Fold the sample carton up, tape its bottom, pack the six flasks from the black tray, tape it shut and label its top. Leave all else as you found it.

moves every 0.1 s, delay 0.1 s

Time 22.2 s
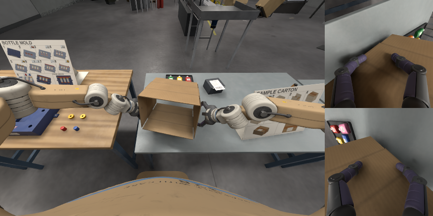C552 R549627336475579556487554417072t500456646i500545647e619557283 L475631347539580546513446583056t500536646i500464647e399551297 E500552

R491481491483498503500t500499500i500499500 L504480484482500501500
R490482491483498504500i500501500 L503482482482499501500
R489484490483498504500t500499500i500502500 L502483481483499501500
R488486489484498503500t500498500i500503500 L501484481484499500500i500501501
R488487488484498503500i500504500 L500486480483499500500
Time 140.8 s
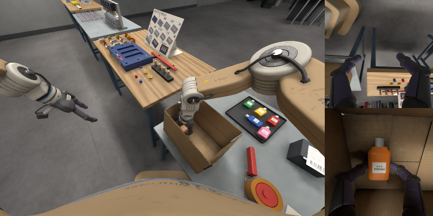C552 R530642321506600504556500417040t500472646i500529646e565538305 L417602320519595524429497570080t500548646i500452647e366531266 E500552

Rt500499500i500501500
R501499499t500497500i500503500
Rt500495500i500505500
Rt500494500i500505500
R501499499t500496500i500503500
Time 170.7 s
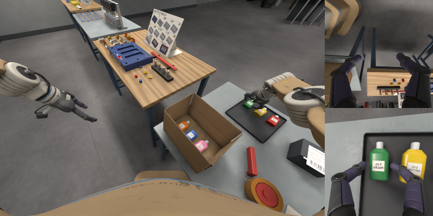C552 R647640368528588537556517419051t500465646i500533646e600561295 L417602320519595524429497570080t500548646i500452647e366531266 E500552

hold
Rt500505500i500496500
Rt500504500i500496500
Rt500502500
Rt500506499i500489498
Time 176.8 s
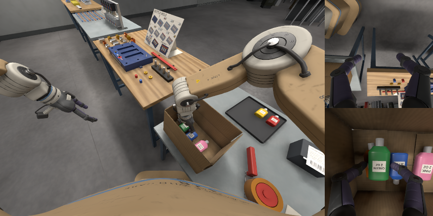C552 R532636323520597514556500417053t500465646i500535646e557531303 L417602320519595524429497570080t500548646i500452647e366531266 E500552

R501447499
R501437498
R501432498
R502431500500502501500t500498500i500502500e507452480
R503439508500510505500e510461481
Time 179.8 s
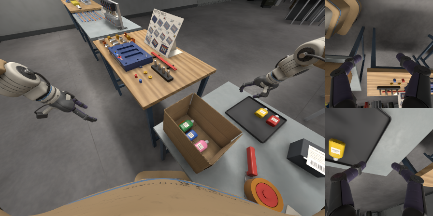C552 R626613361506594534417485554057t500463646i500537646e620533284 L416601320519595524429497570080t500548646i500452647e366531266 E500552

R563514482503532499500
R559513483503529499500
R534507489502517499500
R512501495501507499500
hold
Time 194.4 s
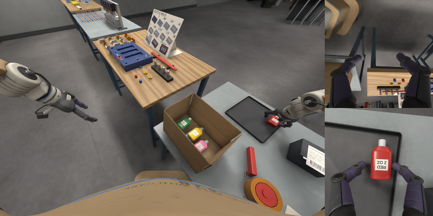C552 R667642336535590527562500421058t500462646i500537647e630547273 L416602320519595524429496570080t500548646i500452647e366531266 E500552

hold
Rt500505500i500495500
Rt500505500i500495500
Rt500505500i500495500
Rt500505500i500495500
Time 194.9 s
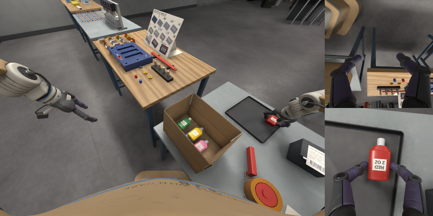C552 R667643336535590527562500421044t500469646i500530647e629548273 L416602320519595524429497570080t500548646i500452647e366531266 E500552

Rt500503499i500496499
Rt500507498i500488497
Rt500512496i500481494
Rt500513496i500480494
Rt500514496i500479494
hold
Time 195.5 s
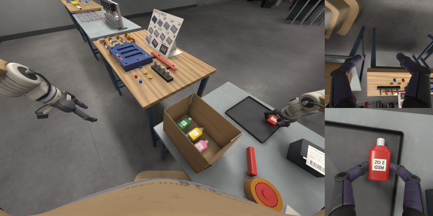C552 R667643336535590527562500421040t500472646i500529646e629548273 L416602320519595524429497570080t500548646i500452647e366531266 E500552

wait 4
R499479499
R499459499
R499446498
R499446498
R500465498
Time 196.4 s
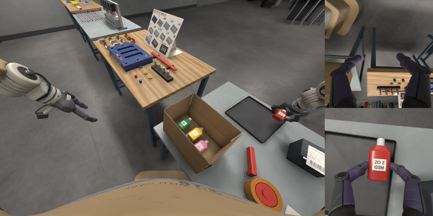C552 R666626336535590528562500421040t500472646i500529646e633540269 L416602320519595524429496570080t500548646i500452647e365531266 E500552

R500487498
hold
hold
R472491504502499505500
R445484509504498510500
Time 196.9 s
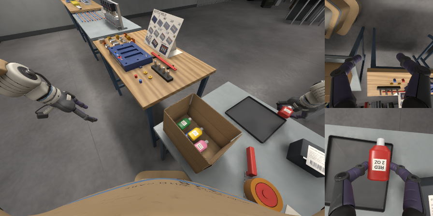C552 R662620337532590528562503422040t500472646i500529646e634536266 L416602320519595524429496570080t500548646i500452647e365531266 E500552

R436481510505498511500
R435481510505498512500e498491502
R435480507504498512500
R436479502503498512500
R436477498501498512500
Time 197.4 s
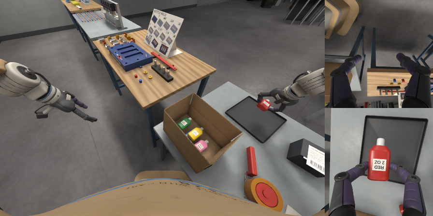C552 R631611341514592536563520425040t500472646i500529646e634532265 L416602320519595524429497570080t500548646i500452647e366531266 E500552

R437476494500498511500
R437475491499498510500
R436473489498497509500e490484513
R438473485496497508500
R440473481495498507500e485478516
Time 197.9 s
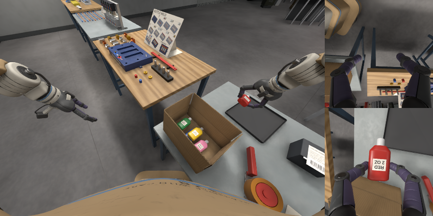C552 R597598337497593536561530427040t500472646i500529646e631527269 L416602320519595524429497570080t500548646i500452647e366531266 E500552

R440473477494498507500e480468515
R441473474494498505500e474464516
R443475469492499502500e470463516
R444478464491500500500e463465518
R448485457490501496500e455464518
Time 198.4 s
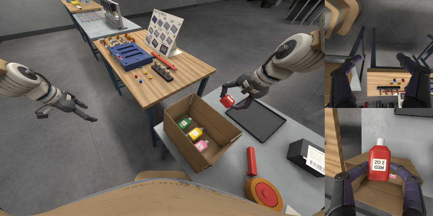C552 R566586324489596525561527425040t500472646i500529646e620511277 L416602320519595524429497570080t500548646i500452647e366531266 E500552

R455493450490502490500e444462517
R468504443492505482500e428464517
R483517445496508478500e418471514
R494537464498506484500e434498520
R500556484e457528530
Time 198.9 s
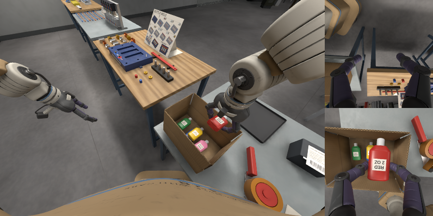C552 R549589298518597515557502418040t500472646i500529646e587492286 L417602320519595524429497570080t500548646i500452647e366531266 E500552

R502566496
R503567499
R501565498
R500562497501500500500
R500548498
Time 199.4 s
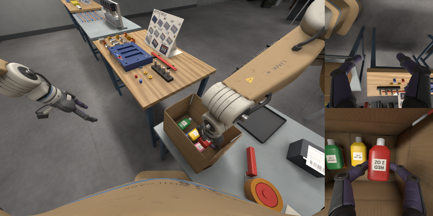C552 R550624296521597512556499417040t500472646i500529646e571516301 L417602320519595524429497570080t500548646i500452647e366531266 E500552

R501529499
R501513499
Rt500510498i500484496
Rt500503499i500495499
R501499500t500499500i500501500
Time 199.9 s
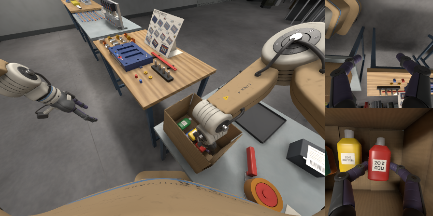C552 R550636295521597513556499417041t500471646i500529646e567530304 L417602320519595524429497570080t500548646i500452647e366531266 E500552

Rt500497500i500503500
Rt500495500i500505500
Rt500495500i500505500
Ri500503500
hold
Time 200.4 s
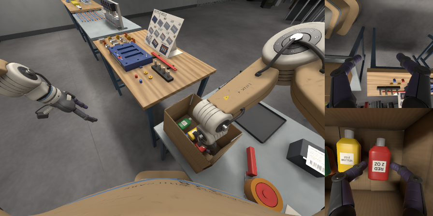C552 R550636296521597513556499417052t500465646i500534646e568530304 L417602320519595524429497570080t500548646i500452647e366531266 E500552

hold
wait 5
R503500498
hold
hold
hold
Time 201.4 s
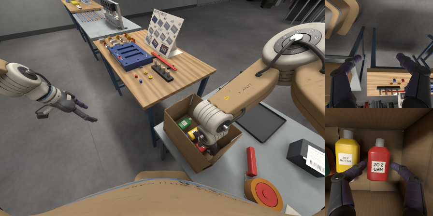C552 R550636296521597513556499417053t500465646i500535646e568530304 L417602320519595524429497570080t500548646i500452647e366531266 E500552

R501484499 L515491498496504500500t500510500i500490500e510489514
R501467499 L530483498492508500500t500522500i500478500e519479526
R501452499 L536479499491510500500t500524500i500476500e526472529
R501441499 L536479498491510499500t500514499e528470525
R500435499 L535480498491510498500t500506499e530470522
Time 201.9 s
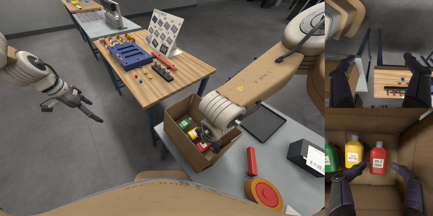C552 R550624296520597514556500417053t500465646i500535646e570519302 L426597319521597513436503577121t500569647i500432647e373523274 E500552

R499435500500500501500t500494500i500506500 L535480498491510498500t500501500e530476521
R495439505500501504500t500482500i500518500 L534480498491510498500e532482521
R489445513500502508500t500472500i500529500 L535481498491510498500e533486520
R482459530501504516500t500469500i500533500 L536481498491510497500e535484517
R480473545504506523500t500479500 L535481498491510497500e537484515
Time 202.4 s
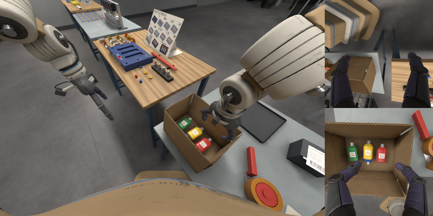C552 R547591299514598515555505417088t500447646i500551647e583494288 L445587319525597492451519585126t500574646i500426647e389511285 E500552

R488477555507508525500t500491500 L535481499491510497500e539487515
R500477557509509522500t500497500 L535481498492509496500e539490513
R512477557510511520500t500499500 L535481497492510496500e542492512
R519479550509511516500 L531483497492509496500
R515486532507507510500 L520488498495505497500
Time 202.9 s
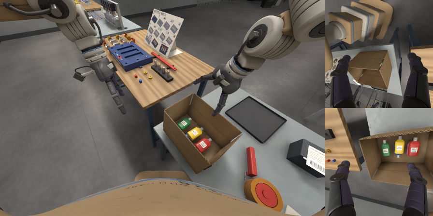C552 R542578326479594526535533412126t500425646i500574647e605500283 L463577317527592472469535588126t500574646i500426647e409504292 E500552

R506495511
R499498501 L499499498500500499500
hold
hold
B500502494
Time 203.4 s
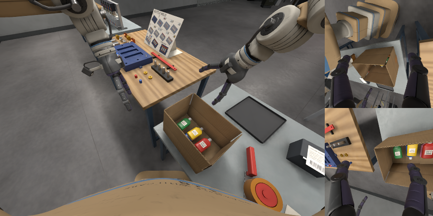C552 R546575335472590533527540413126t500425646i500574647e610503281 L468574317528590467474540588126t500574646i500426647e416503293 E500552

B499505481
B499509467
B499513456
B498516445
B498518436
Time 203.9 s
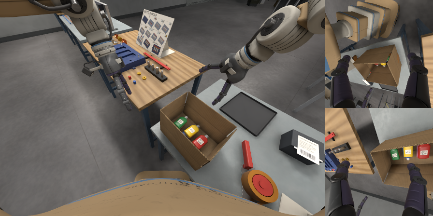C552 R546575335472590533527541413126t500425646i500574647e610503281 L468574317528590467474540588126t500574646i500426647e415503293 E500552

L499499498 B499520429
B499521425
B498521424
B498521426
B498520431
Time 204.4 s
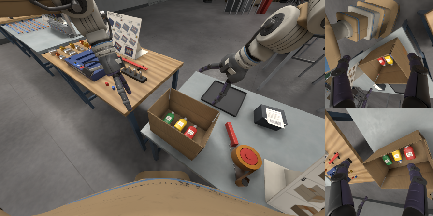C552 R546575335472590533527540413126t500425646i500574647e610503278 L468574317528590467474540588126t500574646i500426647e417503295 E500552

B499518437
B499515447
B499512458
B499508472
B499504485
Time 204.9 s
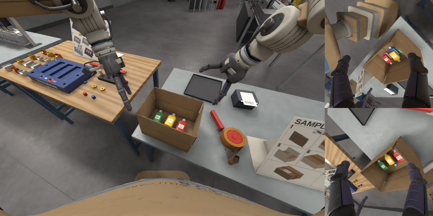C552 R546575335472590533527541413126t500425646i500574647e610503281 L468574317528590467474540588126t500574646i500426647e416503294 E500552

hold
hold
hold
hold
R499502499 L499502498
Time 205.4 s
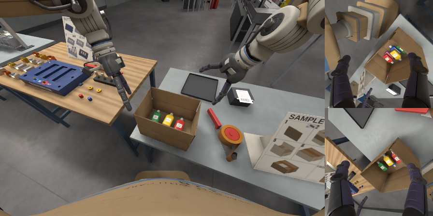C552 R546575335472590533527541413126t500425646i500574647e610503281 L468574317528590467474540588126t500574646i500426647e416503293 E500552

R499517499 L499518498
R498534500500501500500 L498535499
R498542500 L498542499
R498540500 L498541499500500500500
R497535500 L501536497
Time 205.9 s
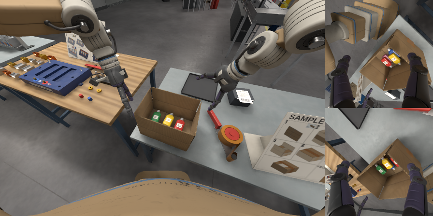C552 R546587336473590533526540412126t500425646i500574647e610510285 L468587317528590466474541588126t500574646i500426647e414511297 E500552

R493528501 L505529496
R486518503e486509513 L512519494
R481510506e482504513 L518510491
R479505507e480504513 L521506490
R477505507e479505513 L521506490
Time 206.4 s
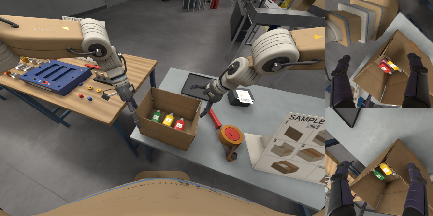C552 R540601338473590533526540412126t500425646i500574647e605517292 L473601315528590466474541588126t500574646i500426647e415520300 E500552

R478508507e478507513 L521508490
R479512506501501501500i500497501e480510512 L520512491500501499500
R481517504e483514511 L518517492
R484521503i500496502e485517510 L515520494t500498501
R489524501e489518508 L511523496t500498501
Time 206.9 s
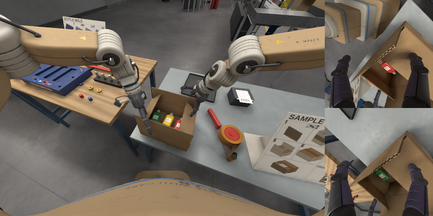C552 R529608342473591533526539412126t500425646i500575646e592522299 L484608312527591468474539588126t500576646i500426647e422526303 E500552

R492523497501500501500i500496501 L508524500t500498501
R492515489502498501500 L507517508499499499500
R491511480502497501500 L508510516498497499500t500499500
R489510475502496502500 L507504521499495499500
R489510474502495502500i500507499 L506502523500494499500t500503499
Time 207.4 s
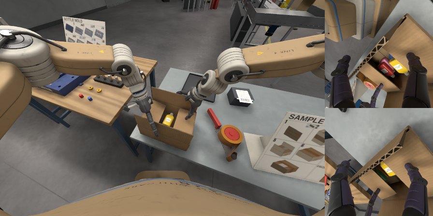C552 R525614338472591531530539413122t500425646i500564649e590524301 L489616316529590468471540587126t500570648i500425647e430531304 E500552

R491509472502492502500t500501500i500513497 L505502524500491499500t500506498i500501500
R493508472501490502500i500518495 L503501523500489500500t500507497
R498503480498489499500i500516495 L498500517503488502500t500508497i500503501
R503499487495487496500t500503500i500516494 L494498510506486504500t500509496
R505497491492486495500t500505502i500516494 L491495505508485506500t500510496i500507503
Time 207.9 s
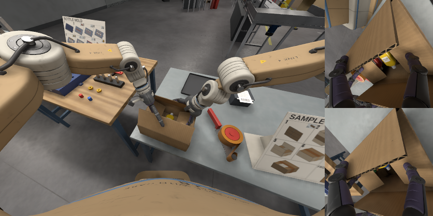C552 R523616328468591526541538417126t500422645i500567649e592525300 L491616326533591474459538583126t500569648i500421645e432533304 E500552

R506497494491486494500t500507503i500514494 L490495502508486506500t500509496
R508499496492484494500t500509503i500512494 L490497501508485506500t500508497i500511504
R508500498494484494500t500512505i500499500 L491499500507484506500t500501500i500514506
R508502498494483494500t500513505i500493503 L491501499506483506500t500496502i500517507
R508505499493484493500t500515506i500492503 L491505498506483506500t500495502i500520508
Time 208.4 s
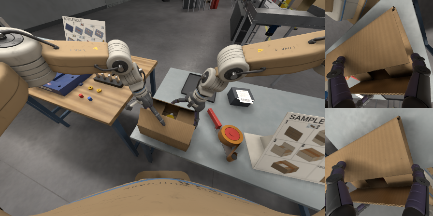C552 R527615327474596504565521427126t500418642i500581644e588522301 L487615327526596497435520573126t500579644i500416642e423531303 E500552

R508513499490484489500t500516506i500495502 L492512498509484510500i500522509e511501501
R506518499489487487500t500518507 L494518498510486514500i500524509e525500502
R504514498492492490500t500517507 L495514499508491511500i500525509
Rt500517506 L496508499i500526509
R504503497498500496500 Li500526508
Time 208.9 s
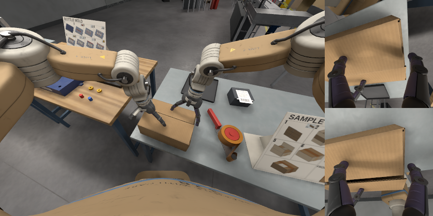C552 R528620328486598488581504441126t500423645i500575646e575524303 L485620326514598512419504559126t500575646i500420644e428531304 E500552

Rt500515505 Li500526508
Li500525507
hold
Rt500512504 Li500523506
hold
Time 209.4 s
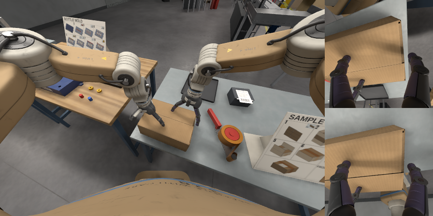C552 R528620328488598487581503442126t500427647i500574646e574524303 L485620326513598513419503559126t500575646i500427647e429531304 E500552

Rt500511503
Li500519505
Li500518505
Rt500510503 Li500517505
R504497497 L497493500i500516505
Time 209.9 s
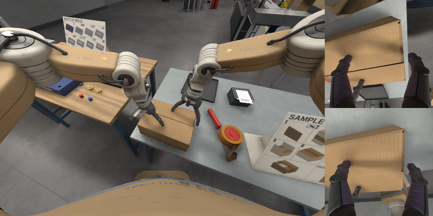C552 R529620328488598487581503442126t500427647i500574646e573524303 L485620326513598513419503559126t500575646i500429648e429531304 E500552

R504487497t500509503 L497478500i500515504
R503478497 L496465501
R502475496t500506502 L493458502i500506501
R503472496t500503501 L489454503499497501500t500488500i500503496e493465491
R505469495t500499500e501479493 L485452503497493500500t500487500i500499495e491459487
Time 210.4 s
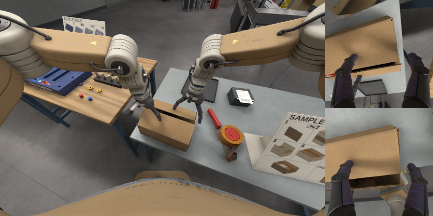C552 R529611327489598487581501441124t500434649i500574646e575516301 L483605327511598514419501558115t500574646i500443651e426519301 E500552

R507467495t500496499 L482460503494484499500t500488500i500499496e491470489
R509465495t500493497 L483477503490472497500t500490500i500506498e494484493
R508464493t500493497 L485489503487464497500t500491500i500510499e497496498
R505461491 L485492502485462498500t500492500i500511500e500497499
R500458489 L485492501485463499500t500493500i500512500e503496499
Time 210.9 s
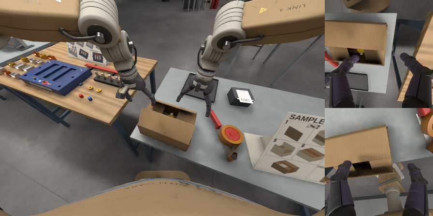C552 R533593325490599486581500441126t500427646i500574646e579504295 L475591329511599503402511516087t500554646i500450646e422509297 E500552

R497456487 L485492501486462501500t500493500i500512500e505495498
R496457486 L486493500486462503500t500493500i500512500e508496499
R496457486 L486493501486463504500t500493500i500510500e511498500
R497467489 L489494501489472503500t500492500i500505500e510500501
R498485494 L495497500495487502500t500491500i500504500e507502501
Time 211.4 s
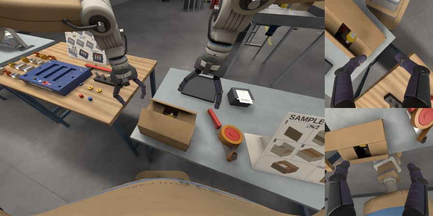C552 R532572319490599487581501441126t500425646i500574646e579493288 L467588329512598486413504451062t500544646i500466647e424507297 E500552

R499496498 Lt500499500e505502501
L500499498500500500500t500492499i500515497
Lt500495500i500501500
Lt500495500
Lt500498500
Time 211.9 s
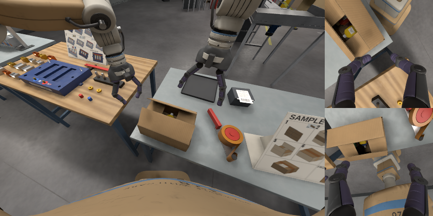C552 R532568318490598486581500441126t500425646i500574646e578491286 L466587329513598483419500441041t500533646i500476645e425507297 E500552

hold
R500499498 Lt500499500
hold
R500499498
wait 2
B500497497
B501489490
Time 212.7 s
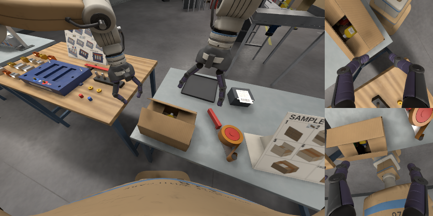C552 R532568318490598486581500441126t500425646i500574646e578491286 L466587329513598483419500442044t500531646i500470647e425507297 E500552

B501477480
B501465470
B501454461
B501446454
B501439448
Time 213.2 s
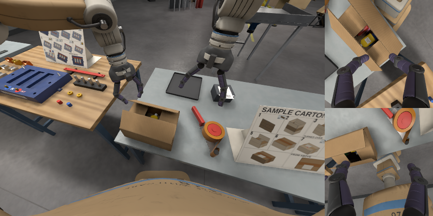C552 R532568318490598486581500441126t500425646i500574646e576491287 L467587329513598483419500442044t500531646i500470647e422507295 E500552

B501436445
B501435445
B501437446
B501442450
B501448456
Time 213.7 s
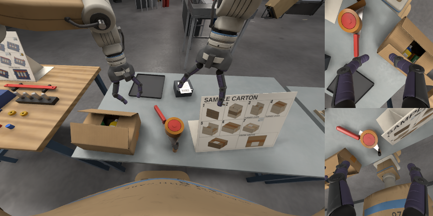C552 R531568318490598486581500441126t500425646i500574646e573491287 L466587329512598483419500442044t500531646i500470647e420507295 E500552

B501456463
B501468472
B501480483
hold
hold
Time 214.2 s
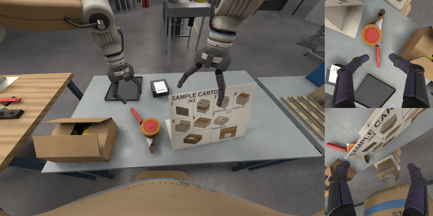C552 R531568318490598486581500441126t500425646i500574646e576491287 L465587329512598483419500441044t500531646i500470647e422507296 E500552

R499499498
hold
hold
hold
hold
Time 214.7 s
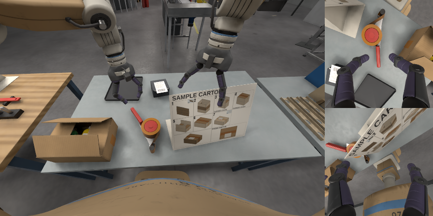C552 R532568318490598486581500441126t500425646i500574646e578491286 L466587329513598483419500442044t500531646i500470647e425507297 E500552

L499503500
L497523506
L496545513
L495556517
L495552516
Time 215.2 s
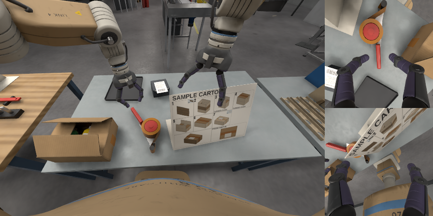C552 R532568318490598486581500441126t500425646i500574646e578491287 L465601334513598482419500442044t500531646i500470647e426514300 E500552

L497532508
L499511501
hold
hold
L500498499
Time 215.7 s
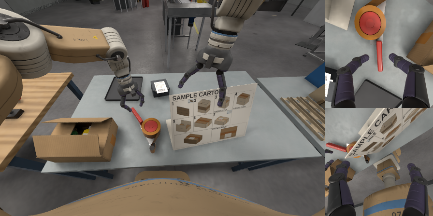C552 R532568318490598486581500441126t500425646i500574646e578491286 L464612337513598482419500442044t500531646i500470647e429524303 E500552

hold
L500508497
L499526495500499500500
L499538494
L500542494500499500500
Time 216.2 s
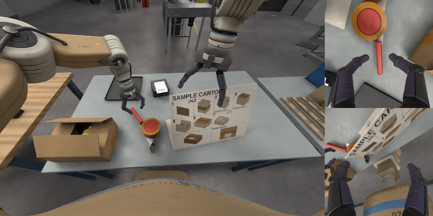C552 R532568318490598486581500441126t500425646i500574646e578491286 L464620336513598482419500441044t500531646i500470647e429528303 E500552

L502539494t500495500i500505500
L502537495
L501531496t500495500i500505500
L501520497t500495500i500505500
L500511498t500495500i500505500
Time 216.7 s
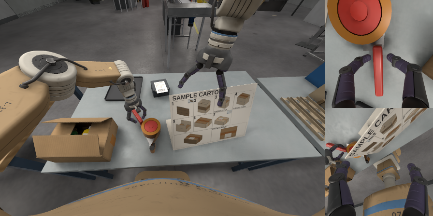C552 R532568318490598486581500441126t500425646i500574646e578491286 L465640334513598482419499441034t500525646i500475647e431542304 E500552

Lt500495500i500505500
Lt500495500i500505500
Lt500496500i500505500
Lt500496500i500501500
Lt500496500
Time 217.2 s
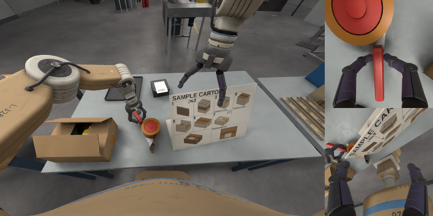C552 R532568318490598486581500441126t500425646i500574646e578491286 L465642335513598482420500441020t500517646i500480647e432545304 E500552

Lt500496498i500509497
Lt500485493i500527488
Lt500474486i500540476
Lt500471483i500543472
Lt500471483i500542473
Lt500471484
Lt500472484
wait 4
R493497499500505503500t500512500i500487500 L500485498502500501500e497486501
R487496500500510506500t500513500 L500473498503500502500
